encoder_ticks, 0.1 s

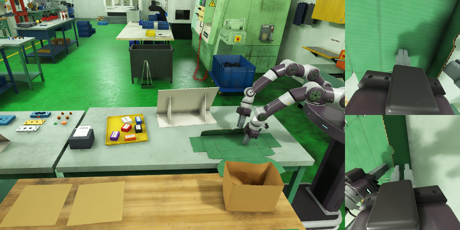R joints -6 49 15 68 29 36 -17, 614 -70 923, 23 31 -92, 5 -95 -31, 14. L joints -14 57 14 61 10 36 7, 604 32 867, 18 -15 -97, 0 -99 15, 0. Torso joints 713. Base. Camera 1157 1140 1695, -7 -87 -49, -100 7 2
1985,2600,2219,2817,2378,2463,1855,14,1892,2697,2208,2745,2166,2456,2122,0,713,0,0,2048

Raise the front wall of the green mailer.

1991,2577,2193,2825,2265,2494,1936,44,1891,2708,2210,2740,2169,2449,2119,5,712,0,0,2048
